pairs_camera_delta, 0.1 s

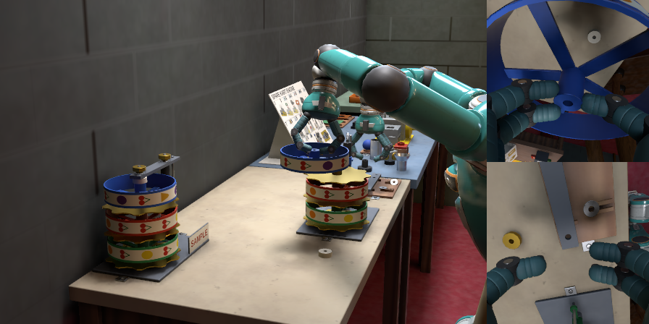R 391 -5 2013, 2 97 23, 86 10 -50, 37, tips 0 -28 130, 12 27 131, -12 26 131. L 167 -19 1539, -17 98 -11, 98 15 -12, 17, tips 0 19 130, 12 -16 132, -12 -14 131. Base. Camera 597, -1 -97 -24

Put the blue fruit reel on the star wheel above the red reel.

R: position x=+16 y=+23 z=+48 rotation rx=+0.2 ry=-6.9 rz=-1.3 grip=-1 thumb thumb_x=+0 thumb_y=+1 thumb_z=+0 index index_x=+0 index_y=+0 index_z=+0 middle middle_x=+0 middle_y=+0 middle_z=+0 | L: position x=+9 y=-43 z=+34 rotation rx=+0.2 ry=+17.5 rz=+4.4 grip=-15 thumb thumb_x=+0 thumb_y=-18 thumb_z=-12 index index_x=+0 index_y=+17 index_z=-11 middle middle_x=+0 middle_y=+14 middle_z=-8 | base forward=+0 left=+0 turn_left=+0.0
